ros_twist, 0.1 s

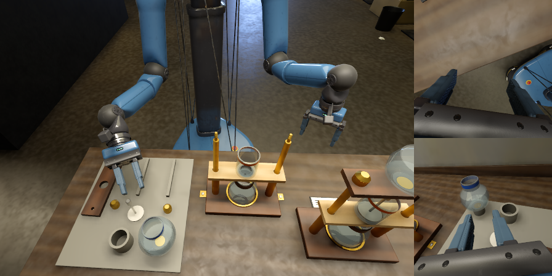R 651 -324 125, 88 23 -42, 25 -97 -1, 36. L 521 300 79, 9 0 -100, -71 -70 -6, 94. Base. Camera 983 -155 648, -67 9 -74, 15 99 -2

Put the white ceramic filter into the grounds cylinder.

right_twist: {linear: {x: 0.006, y: -0.078, z: -0.021}, angular: {x: -0.01, y: 0.08, z: -0.06}}
right_gripper: {position: 0.036}
left_twist: {linear: {x: 0.000, y: 0.000, z: 0.000}, angular: {x: 0.00, y: 0.00, z: 0.00}}
left_gripper: {position: 0.094}
cmd_vel: {linear: {x: 0.000, y: 0.000}, angular: {z: 0.00}}
